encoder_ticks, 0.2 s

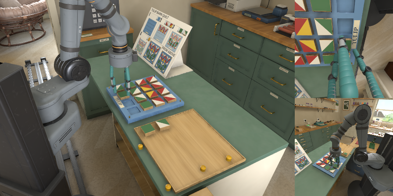R joints 11 18 5 142 -10 37 51, 405 -133 60, 1 0 -100, -100 -2 -1, 61. Torso joints 733. Base. Camera -411 -568 671, 76 29 -58, 36 -93 0
2171,2248,2104,3668,1940,2474,2623,61,733,0,0,2048

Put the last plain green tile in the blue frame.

2210,2251,2077,3673,1932,2504,2573,60,732,0,0,2048
